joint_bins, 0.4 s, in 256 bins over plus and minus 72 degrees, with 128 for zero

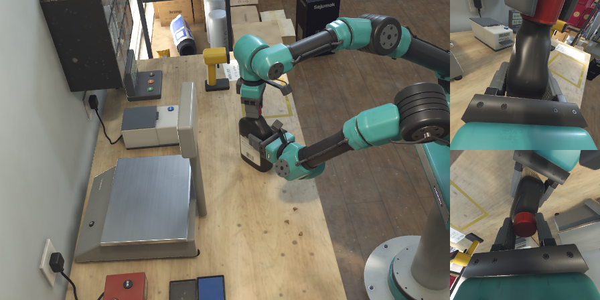R joints -31 60 41 -17 90 47, 740 57 221, 0 1 -100, 25 97 1, 39. L joints 2 42 95 112 48 -153, 725 72 128, 68 -74 -6, -74 -68 0, 55. Camera 740 1185 1115, 6 -73 -68, -100 -2 -7

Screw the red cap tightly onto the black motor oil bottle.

128 127 130 128 126 208 79 128 128 128 128 128 128 123
